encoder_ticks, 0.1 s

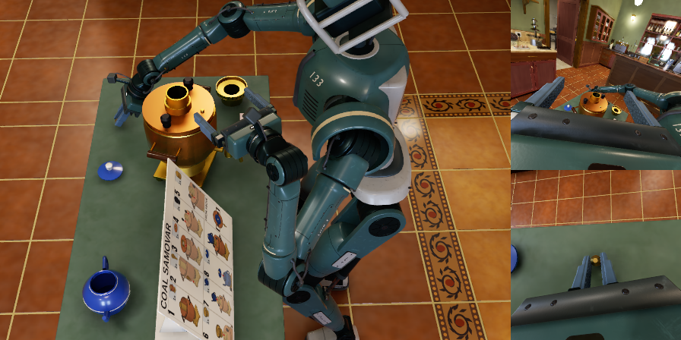R joints 70 29 -101 47 -97 29 13, 687 -263 21, 55 12 -83, 22 -98 0, 18. L joints 42 43 32 134 -74 86 10, 325 235 557, 57 -82 -7, -82 -57 3, 110. Torso joints 392. Base. Camera 272 1168 1462, -1 -65 -76, -100 1 0
2847,2373,898,2580,941,2383,2198,18,2522,2537,2408,3568,1210,3031,2161,110,392,0,0,2048

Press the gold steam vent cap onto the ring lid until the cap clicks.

2881,2402,890,2638,917,2407,2238,0,2522,2537,2409,3568,1210,3032,2161,110,392,0,0,2048
